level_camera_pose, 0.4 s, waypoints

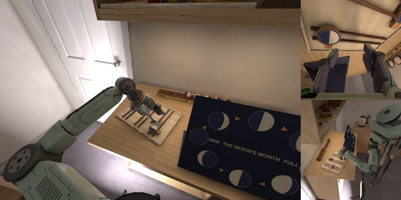R 43 443 402, 59 81 3, 26 -23 94, 58. Base. Camera 512, 0 63 78, 100 0 0
R511611351559581503526477594058 B500500500

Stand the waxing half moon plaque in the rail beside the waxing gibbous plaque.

R503611342564577492512500599058
